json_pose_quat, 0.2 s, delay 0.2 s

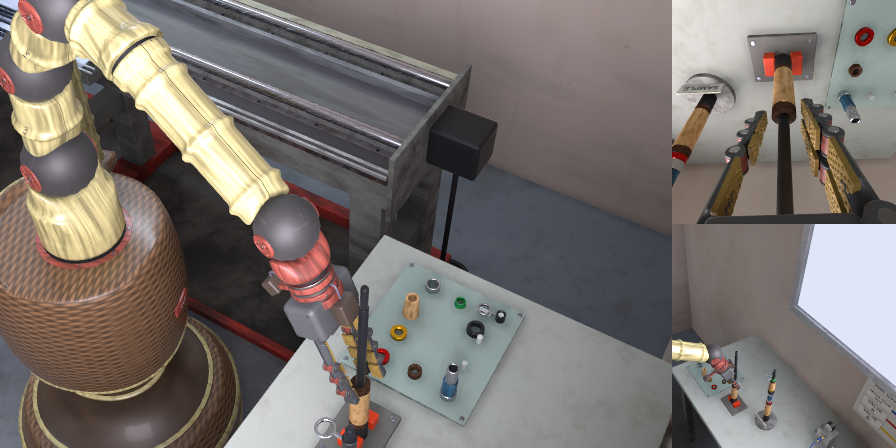R 621 -318 165, 37 -14 -92, 34 94 -1, 41. Camera 707 -914 1166, -13 65 -75, 98 20 0
{"arm": {"position": [0.621, -0.318, 0.165], "rotation": [0.197, 0.169, 0.965, -0.038], "gripper": 0.041}}

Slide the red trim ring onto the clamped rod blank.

{"arm": {"position": [0.612, -0.315, 0.165]}}
